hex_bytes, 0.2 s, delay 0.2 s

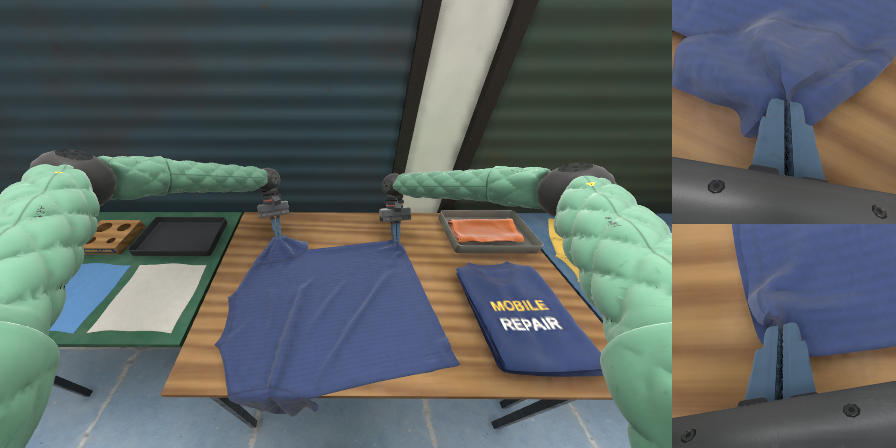R 236 671 662, 8 84 -53, -99 0 -15, 2. L -225 648 665, 13 85 -51, -97 0 -25, 3. Base. Head 0 41. Camera 1512, 0 67 74, 100 0 0

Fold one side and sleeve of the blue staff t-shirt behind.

7FC8058018047F8800FFF7FD7FE7F9800800800FFF800800800800800
